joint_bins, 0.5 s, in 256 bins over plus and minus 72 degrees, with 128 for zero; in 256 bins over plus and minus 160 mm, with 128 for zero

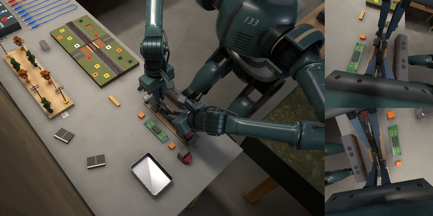R joints 125 -2 -128 78 -36 60 -46, 470 61 74, -3 17 -99, 98 18 0, 11. L joints 109 59 -117 110 -51 41 -49, 455 134 48, 13 -70 -71, -98 -18 0, 17. Torso joints 297. Camera 745 473 789, -31 -44 -84, -85 53 4

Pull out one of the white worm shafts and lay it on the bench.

123 127 127 128 126 124 128 25 131 128 130 128 129 131 130 31 128
